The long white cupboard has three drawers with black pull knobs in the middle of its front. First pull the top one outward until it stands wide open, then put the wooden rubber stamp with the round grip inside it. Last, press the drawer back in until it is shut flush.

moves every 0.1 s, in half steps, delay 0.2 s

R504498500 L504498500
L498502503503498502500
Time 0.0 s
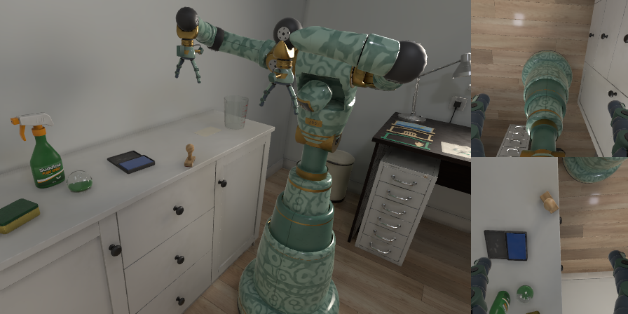C525 R465547495500600500581500442083t500451596i500549597e485521553 L531550434500600500419500559083t500550596i500451597e590516412

R503496502499498502500 L490508508507492504500
R504492505496498502500 L476518516515486509500
R503490507495496504500 L461528525523478516500
R505488508493494503500 L451534531526472519500
R506484509492494505500 L448538531529470518500
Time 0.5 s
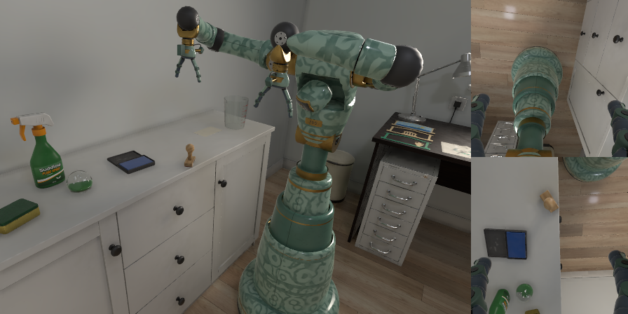C525 R465546495498600498582500443083t500450596i500549597e485522554 L525554437493599510414489550083t500550596i500451597e588520412

R507480511490492505500 L447538533530472521500
R508478514489492507500 L447538533530470521500
R508478514487490506500 L448538534530470521500
R505476515487490506500 L448538534531470519500
R505476515489490507500 L447538533530470521500
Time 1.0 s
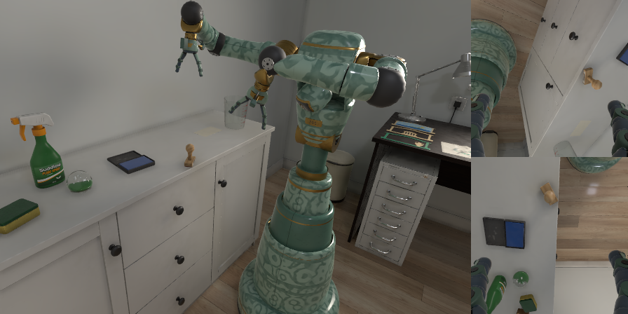C525 R466542498494599488586499449083t500450596i500549597e486526558 L510564446470590531409463519083t500550596i500451597e583532413

R508476514488490509500 L447538533530470521500
R508478514486490508500 L448540534530470521500
R508478514487490506500e509508512 L448540534530472521500e492532514
R508476514487490506500 L448538534530472521500e481552526
R508476514489490507500 L447538533531470519500
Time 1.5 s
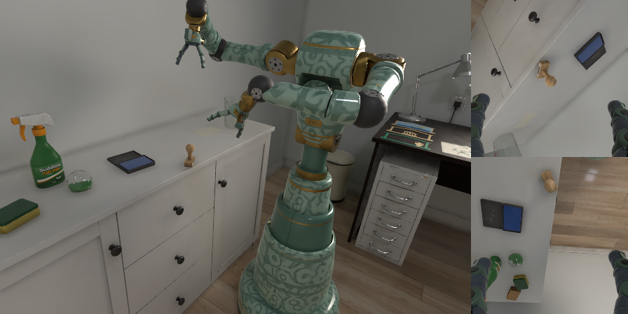C525 R466536502490596475591499458083t500450596i500549597e488531561 L494575455445572542417447482083t500550596i500451597e579544417

R506476513489490507500 L447540533531470519500
R505480510489492507500 L448538534530470521500
R505484510490492505500 L447538536530470521500
R505486508493494503500 L448536534528470520500
R504490505494496501500 L459530529523476516500
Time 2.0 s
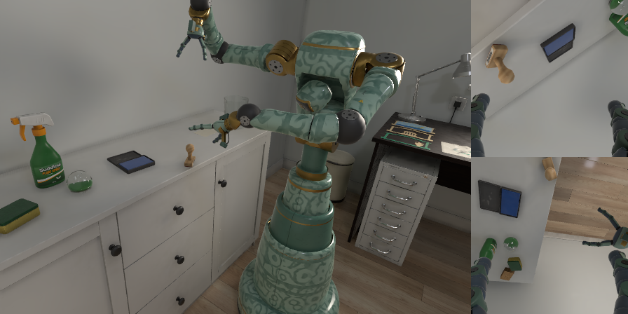C525 R467531505487592464594500466083t500450596i500549597e490534563 L479585463422548541437444446083t500550596i500451597e573560428

R505494503496498502500 L473520521517484511500
R503496502 L486512510510490506500
hold
hold
R504498500
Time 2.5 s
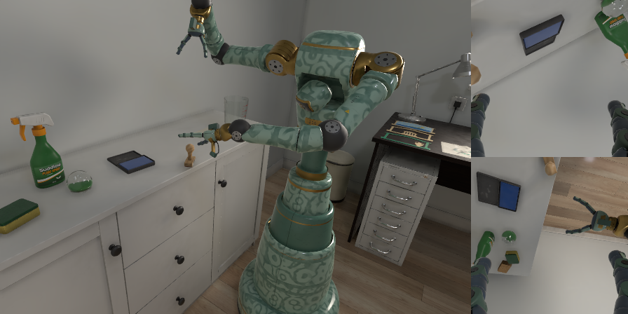C525 R467529505487591461595500467083t500450596i500549597e490534563 L471590467413536535450447431083t500550596i500451597e570568437

hold
L503496502
R506496501 L507496504
R509496501 L508496502
hold
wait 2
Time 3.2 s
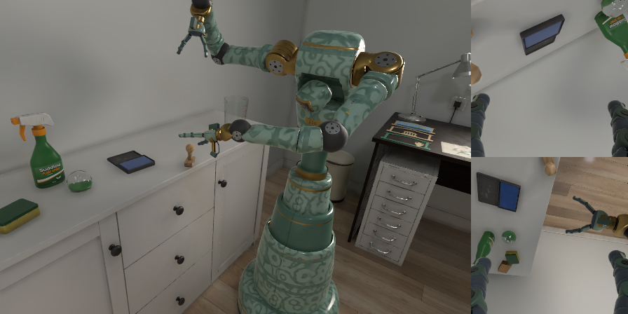C525 R468529505487591462594500467083t500450596i500549597e490534564 L472590468413536535450447431083t500550596i500451597e570569437

R502500501 L503498502
R502506501e505498508 L503504502e499512506
R504514500e506504509 L503514502e501528510
R504522500e504516505 L503522502e501540510
R503530499e502526501 L504530500e501548510
R503540499e502534504 L503540499e500554512
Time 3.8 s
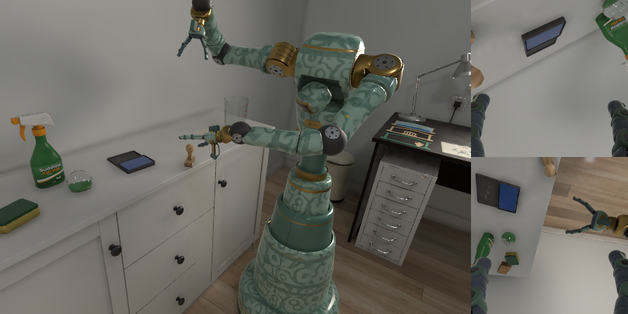C525 R468532506487591462595500467083t500450596i500549597e491536565 L472593468413536535450447431083t500550596i500451597e571574439

R504546500e504538505 L503548499e500556512
R504550500e506540506 L503550499e500556512
R503544499e504538505 L504544500e499552509
R502540501e502536501 L503540502e499548506
R504538500e502536501 L503538502e497548505
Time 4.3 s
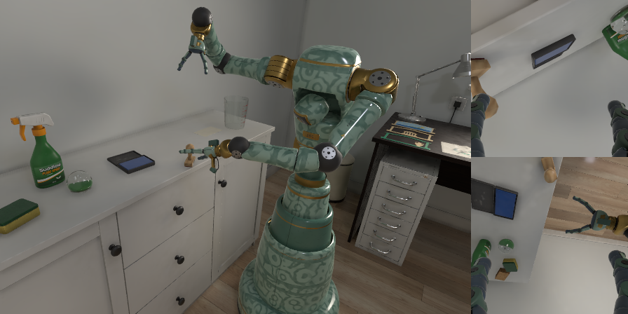C525 R468545505487591462594500467083t500450596i500549597e492546566 L472606468414536535450447431083t500550596i500451597e572589441

R504538500e500536500 L502536501e498548503
R503538499e500538500 L502538501e498548503
R502542501e502538501 L504540500e498550503
R503540502e500538500 L504540500e498550503
R504540500e500538500 L503542502e497550505
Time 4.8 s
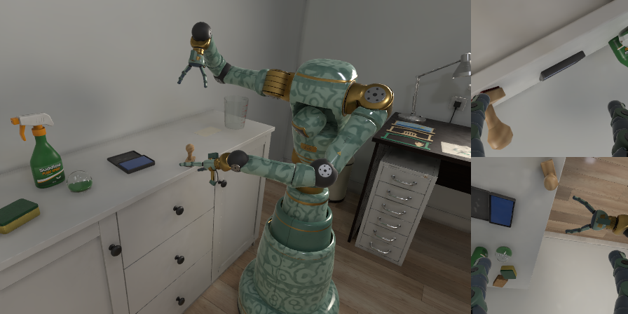C525 R468556505487591462595500467083t500450596i500549597e493556567 L472617468413536535450447431083t500550596i500451597e572602442

R503540499e500536500 L502540501e497548505
R503538499e500536500 L503536499e498548503
R504540500e502536501 L503538499e498548503
R503540502e502536501 L503540502e498548503
R502538501e501536498 L503538502e498548503
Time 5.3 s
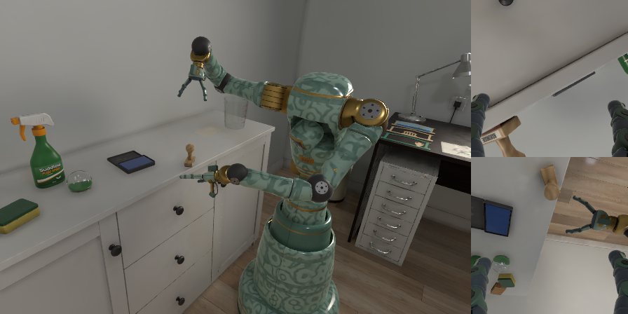C525 R468567505487591462595500467083t500450596i500549597e494566567 L472628468413536535450447431083t500550596i500451597e572616443

R503538499e501536498 L503540499e498548503
R503538499e501536498 L503538499e496548502
R503538502e503536499 L502538501e496548502
R503540502e503536499 L502540501e497550505
R504540500e503536499 L502540501e497550505
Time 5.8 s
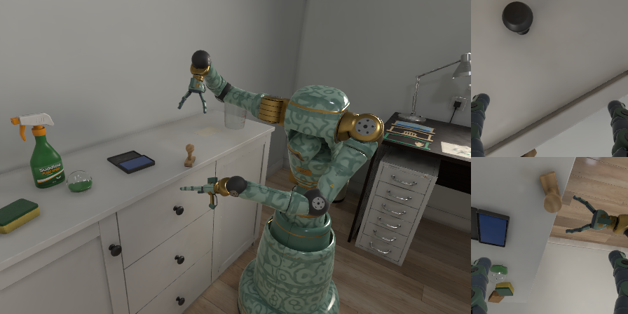C525 R468578505487591462595500467083t500450596i500549597e495576568 L472639468413536535450447431083t500550596i500451597e572629444

R503540499e503534499 L504540500e498550503
R502540501e504534500 L504540500e498550503
R503542502e506534501 L502540501e497550505
R504540500500500500500e506534501 L502538501e496550507
R504540500e506532501 L502538501e496550507
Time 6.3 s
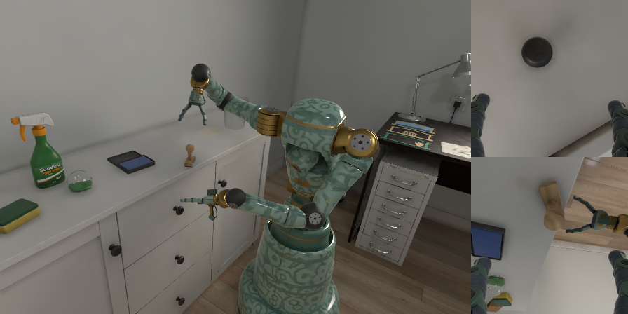C525 R468589505487591462595500467083t500450596i500549597e497586569 L472650468413536535450447431083t500550596i500451597e572643445

R503536502e507530500 L503536499e497550505
R503530502e504530498 L503530499e497550505
R503520499e502524497 L502520501e496540507
R502512501e504510500 L502512501e498524508
R503502502e505498503 Le499508506
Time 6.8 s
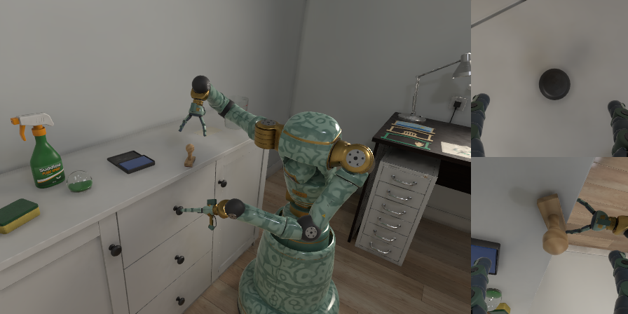C525 R468598505487591462595500467083t500450596i500549597e498593569 L472659468413536535450447431083t500550596i500451597e571656447

hold
hold
hold
hold
R502508489t500505500i500493500 L490496505t500495500i500507500
R502520478t500512500i500488500 L475496510t500488500i500512500
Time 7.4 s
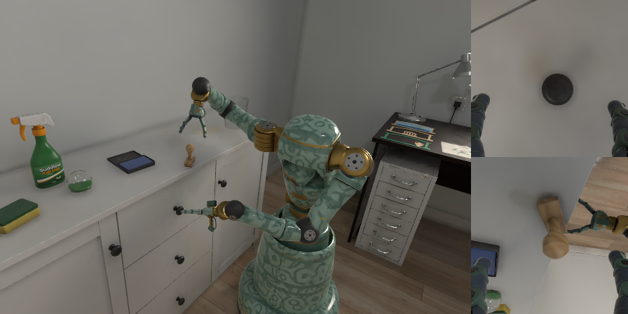C525 R468599506487591462595500467083t500450596i500549597e499593569 L472660468413536535450447431083t500550596i500451597e571657448

R499532467t500512500i500489500 L460500515t500488500i500511500e460470501
R499540464t500510499i500490499 L452504520t500490500i500511500e451458491
R499538471t500507500i500489500 L457506516t500493500i500511500e456458492
R499530483t500505500i500489500 L469506512t500495500i500511500e467470501
R501518491t500505500i500488500 L486504508t500495500i500511500
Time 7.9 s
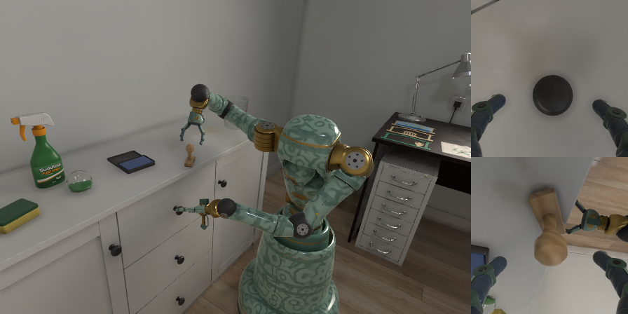C525 R467606498487591462595500467059t500465596i500535597e497593567 L462660471413536535450447431059t500536597i500465597e561649447

Rt500505500i500488500 Lt500495500i500511500
Rt500506500i500490500 Lt500493500i500512500
Rt500508500i500495500 Lt500492500i500513500
Rt500508500i500496500 L503498499t500492500i500512500
Rt500503499i500493498 Lt500488499i500501499
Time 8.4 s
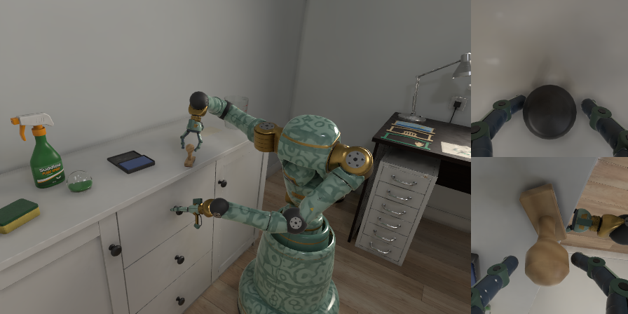C525 R467610497487591462595500467035t500473597i500519597e497593567 L459661472413536535450447431034t500527597i500482597e559648448

Rt500514496i500476490 Lt500487500
Rt500525489i500463476 Lt500492498i500514495
Rt500533482i500461466 Lt500484493i500533482
Rt500530484i500464472 Lt500474483i500542465
Rt500524490i500470482 Lt500471480i500541461
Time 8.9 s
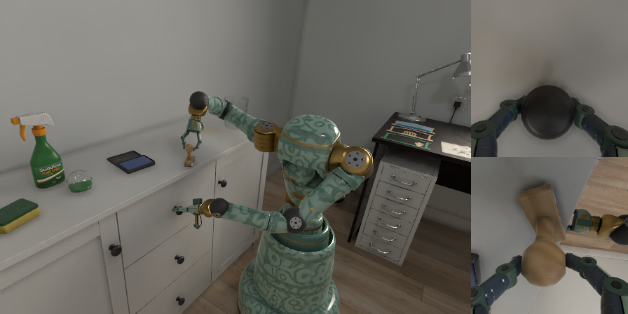C525 R467610497487591462595500467025t500478596i500514596e497593567 L459661472413536535450447431021t500517597i500485597e559647448

Rt500514496i500479491 Lt500472481i500536467
R503496499i500479491 Lt500473482i500535468
Ri500479491 Lt500474483
R503498499
R503498499i500480491
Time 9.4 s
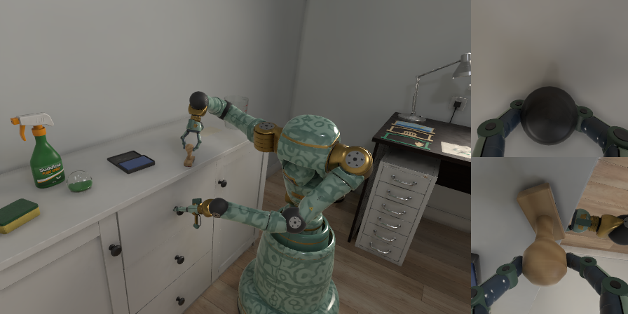C525 R467610497487591462595500467026t500478596i500515597e496593567 L459661472414536535450447432011t500514594i500492595e559647448

hold
hold
R503496499 L512496496
R503494499 L518496490
R504492500 L530496481
R504490500 L543496472
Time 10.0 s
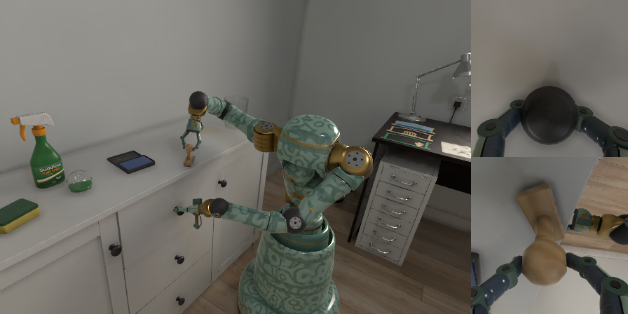C525 R467609497487591462595500467026t500478596i500515597e496593567 L460661472414536535450447432011t500514594i500492595e560648447

R503488499 L556498462
R503486499 L568498455
R503482499 L577498447
R505480496t500514497 L583496441
R506478494 L586498440
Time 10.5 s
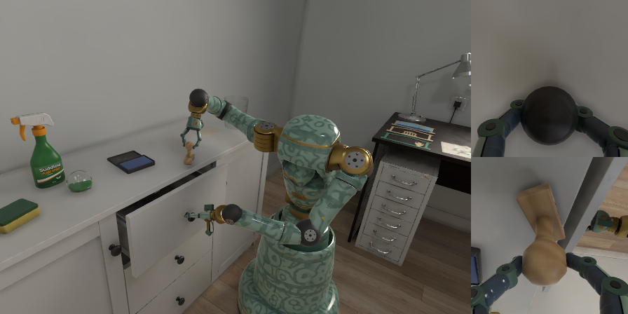C525 R467606496487591462595500467026t500478596i500515597e495593566 L474661461414536535450447432010t500514594i500492595e573655438

R507476493 L587498439e584504448
R507478488 L587498439
R508480486 L586498440t500474482i500535469
R508482486t500513496i500481492 L586498440
R508484486i500482492 L586498440
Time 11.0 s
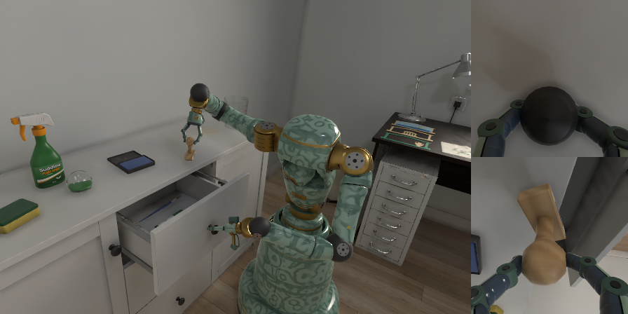C525 R468601494487591462595500467026t500478596i500515597e491594562 L495661446414536535450447432010t500514594i500492595e595656426

R507486488 L581498444
R506488490t500513497 L573498451
R506490494 L560498460
R505492496 L548498468
R504494498 L534498479
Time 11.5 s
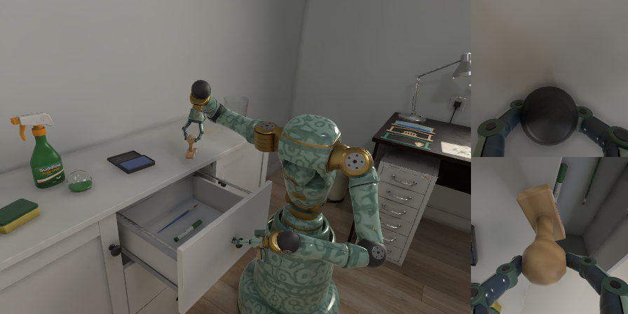C525 R469598491487591462595500467026t500478596i500515597e487594558 L514661432414537535450447432010t500513594i500492595e614650419

R504496498 L522498488
L513496494
hold
hold
hold
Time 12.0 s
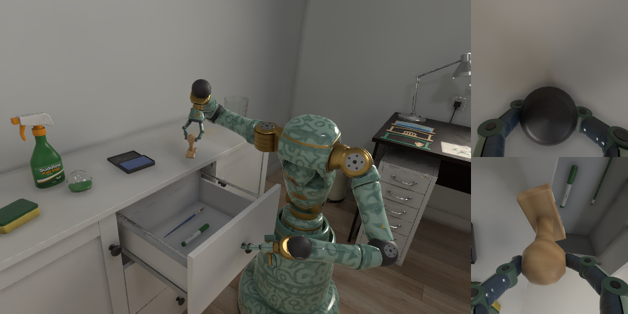C525 R470598490487591462595500467026t500477596i500514597e486595557 L519661429414537535449447432010t500513594i500492595e619649418

hold
hold
R503498502
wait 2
R502498501
hold
R503498499
R502498492499508502500
R503500480499518502500
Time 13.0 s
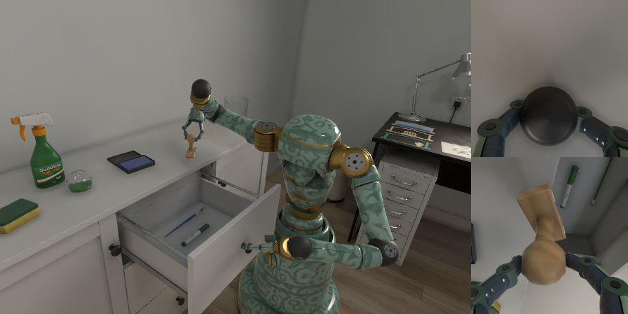C525 R470598490487591462595500467026t500477596i500514597e486595557 L519661429414537535449447432010t500513594i500492595e619649418

R503502462500534500500
R502502447500548500500
R501502437500556500500 Li500535470
R500502434500558500500e450514399
R500502434500560500500e465492408
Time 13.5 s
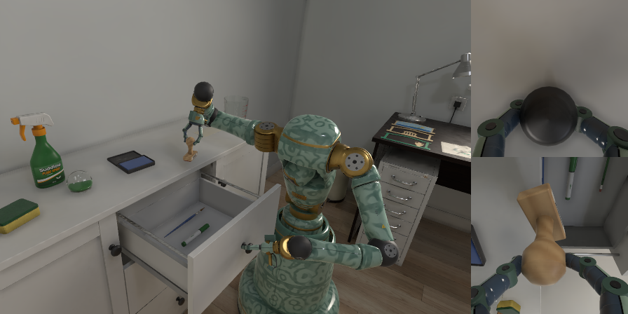C525 R469598481476591467582500442026t500477596i500514597e476598542 L519661429414537535449447432010t500513594i500492595e619649418

R502502436499560502500e480472422 Le501500503
R502504436499560502500e488460429 Le502498497
R500504434499560502500e495454429
R500502434500558500500e499456426
R500502434500558500500e504456425
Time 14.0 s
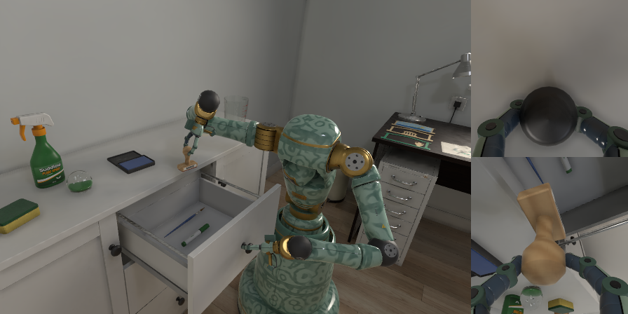C525 R469600464463591484540500408026t500477596i500514597e471591522 L519661429414537535450447432010t500513594i500492595e619648417

R500504434500560500500e511456422
R499504436499560502500e518454422
R501504437499558502500e524456423
R502506440500558500500e531456423
R500514446500558500500e535462425
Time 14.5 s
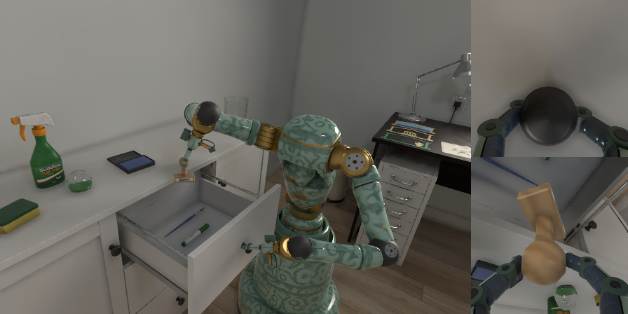C525 R468601447459591506487500401026t500477596i500514597e475579502 L519661429414537535450447432010t500513594i500492595e619648417

R500526455499554502500e534472434
R500554465499534502500e520496452
R500584474e502528466
R501602487e489546479 L503498502
R502606497e487548487
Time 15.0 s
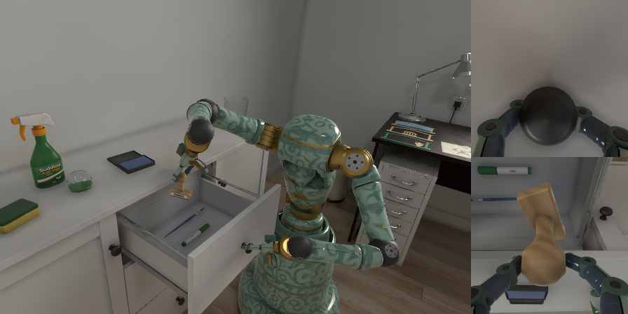C525 R468611434465591522447500415026t500477596i500514597e481575488 L519661429414536535450447432010t500513594i500492595e619648417

R502606501e489544491
R501608503e488554488
R502608504e491564485
R503606502e496558483
R502598501
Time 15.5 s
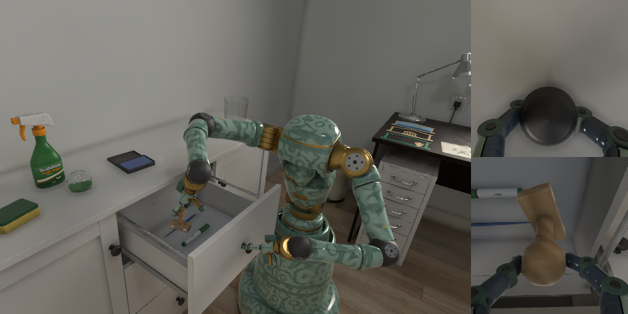C525 R468640433465591522447500415026t500477596i500514597e478589485 L519661429414536535450447432010t500513594i500492595e619648417

R502586501
R502564501
R502542501
R502526501
R502518501
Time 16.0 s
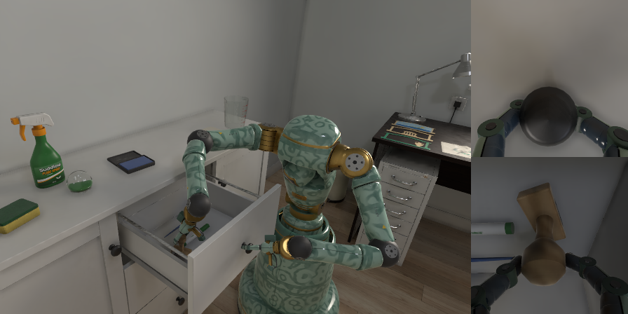C525 R468662433465591522447500415026t500477596i500514597e478599482 L519661429414536535450447432010t500513594i500492595e619648417

hold
hold
hold
R501498503
Rt500511498i500486495
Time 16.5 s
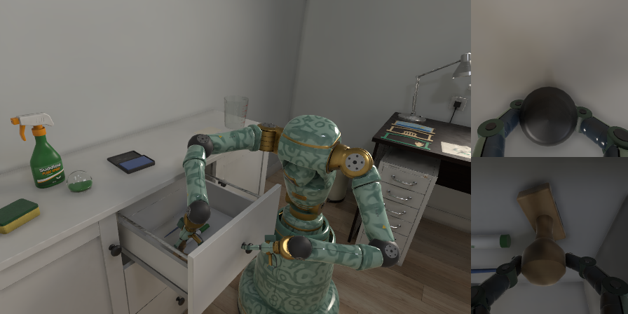C525 R468666433465591522447500415026t500477596i500514597e478601482 L519661429414536535450447432010t500513594i500492595e619648417

R502496501t500504500i500495499
R504492500t500499500i500501500
R506480499t500497500i500503500
R507466497t500495500i500505500
R509440496t500484499i500520499
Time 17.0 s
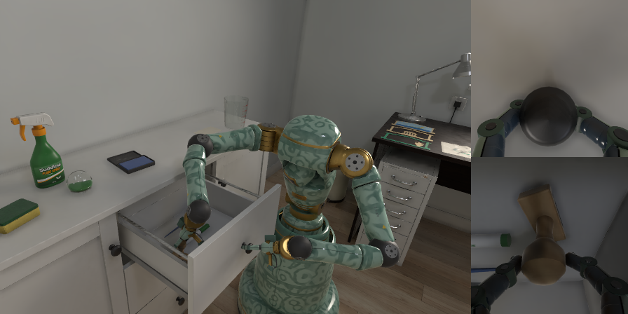C525 R468664433465591522447500415030t500476597i500516597e478600482 L519661429414536535450447432010t500513594i500492595e619648417

R511414497t500478500i500530500e501456506
R508398498t500481499i500527499e504446505
R504390500
R503386502t500496500
R502386501
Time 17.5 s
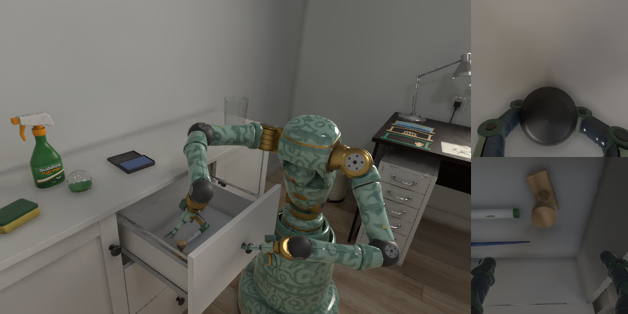C525 R470642432465591521447500415083t500452596i500547597e478588484 L519661429414536535450447432010t500513594i500492595e619648417

R502388501
R503396502i500501500e517454499
R503420502e517462496
R502446501e515472495
R502472501
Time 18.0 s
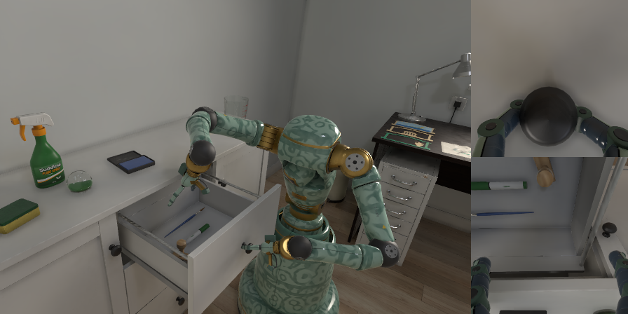C525 R470616432465591521447500415083t500450597i500549596e481576486 L519661429414536535450447432010t500513594i500492595e619648417

hold
R502498501
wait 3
L499498506
L491498511
L476496523
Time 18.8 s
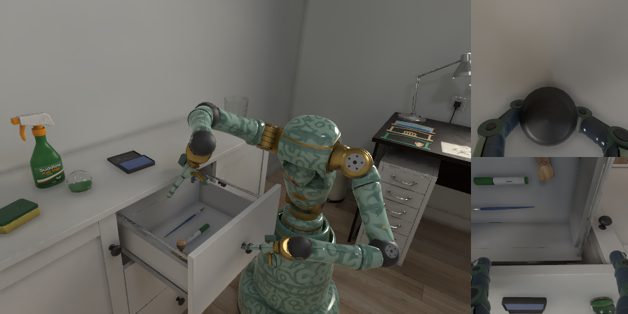C525 R470612432465591522447500415083t500450597i500549596e482574486 L519661429414536535450447432010t500513594i500492595e619648417

L462496535t500477485i500535472
L446496546
L436496554
L424496561
L419496567
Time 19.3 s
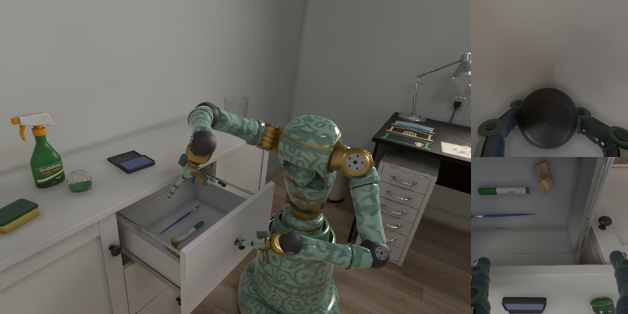C525 R470612432465591522447500415083t500450597i500549596e482574486 L509662435414537535449447432008t500511592i500492595e607653420

L416496568
L416496568
L418496569
L418496569e414492548
L418496569
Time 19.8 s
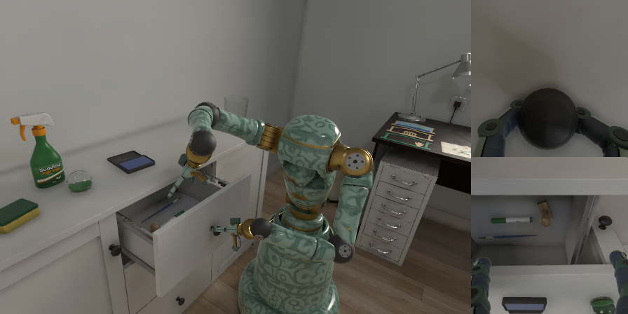C525 R470612432465591522447500415083t500450597i500549596e482574486 L488662451414537535449447432007t500511592i500492595e585656431

L420496566
L427496561
L439496554
L453494542
L466494533
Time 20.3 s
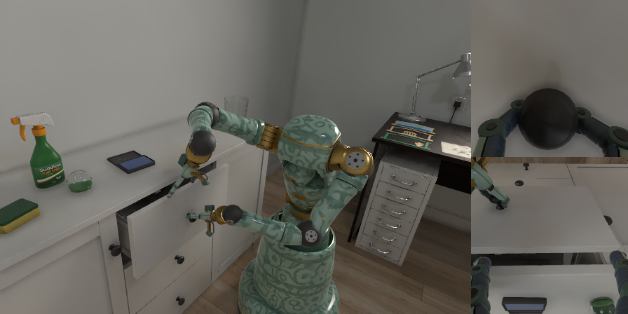C525 R470612432465591522447500415083t500450597i500549596e482574486 L467662466414537535449447432007t500511592i500492595e565651443

L475494525
L483494520
L489492517
L493492515
Li500535470
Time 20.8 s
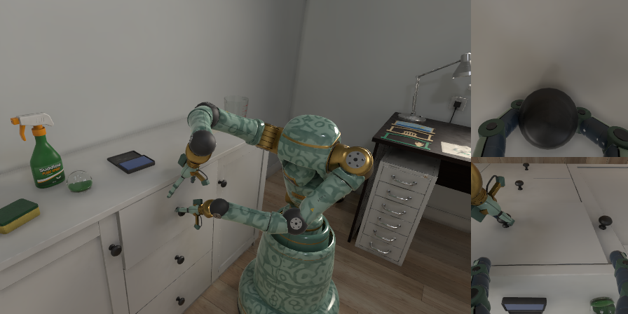C525 R470612432465591522447500415083t500450597i500549596e482574486 L459662472414537535449447432007t500511592i500493595e558647448

L500492507
hold
hold
L504492505t500482490i500529480
L505490508t500493497i500512495
Lt500501500i500500501
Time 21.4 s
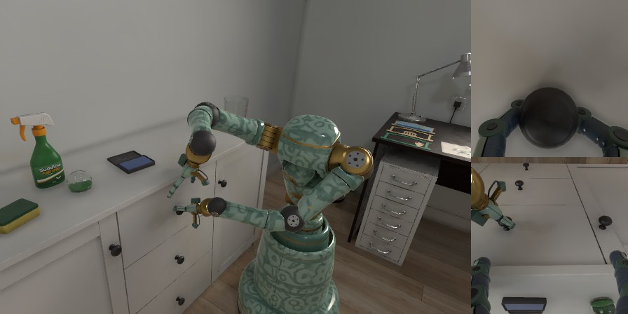C525 R470612432465591522447500415083t500450597i500549596e482574486 L458662473414537535449447432008t500511593i500492595e557646449

L505488508t500502500i500497500e498494492
Lt500503500i500496500e496492488
L504490505t500517502i500478501
L509490501t500533501i500461499
L520486498t500530502i500450494
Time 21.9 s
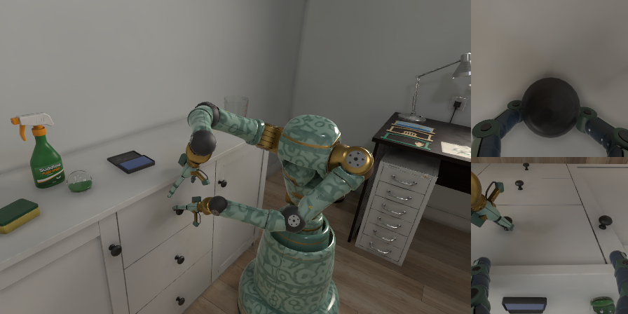C525 R470612432465591522447500415083t500450597i500549596e482574486 L458660474414536535450447431021t500519594i500488595e558646447

L536476494t500516501i500459490
L553468486t500506500i500489498
L568468474i500506504e550526458
L577474463i500511506e560524452
L578478461e564526462
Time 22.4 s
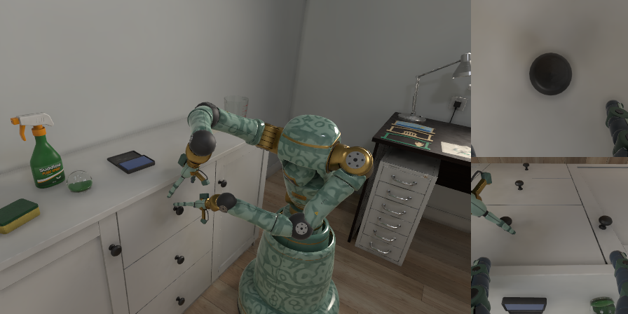C525 R470612432465591522447500415083t500450597i500549596e482574486 L469654471413536535450447431083t500549597i500443593e566651442

L572482462
L555486473i500502501
L534490483
L517494492
hold
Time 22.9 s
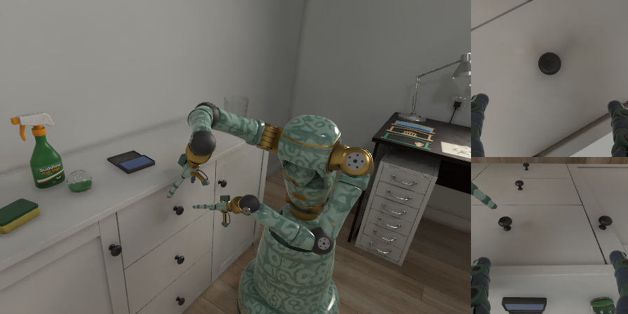C525 R470612432465591522447500415083t500450597i500549596e482574486 L484650463413536535450447431083t500549596i500450597e579656434

hold
hold
hold
hold
L500498500
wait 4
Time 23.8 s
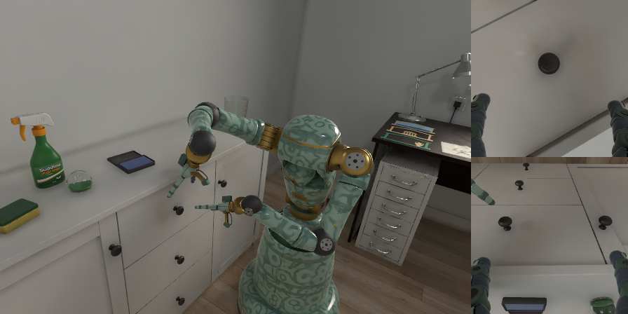C525 R470612432465591522447500415083t500450597i500549596e482574486 L485650462413536535450447431083t500549596i500451597e580656434

hold
hold
hold
hold
hold
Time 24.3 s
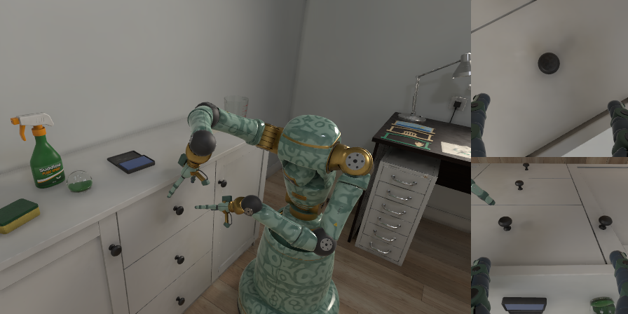C525 R470612432465591522447500415083t500450597i500549596e482574486 L485650462413536535450447431083t500549596i500451597e580656434

hold
hold
hold
hold
hold
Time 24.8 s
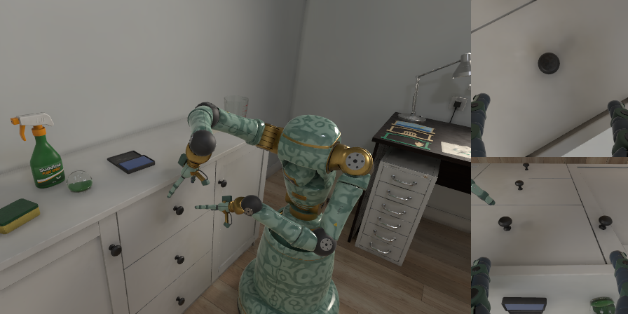C525 R470612432465591522447500415083t500450597i500549596e482574486 L485650462413536535450447431083t500549596i500451597e580656434

done
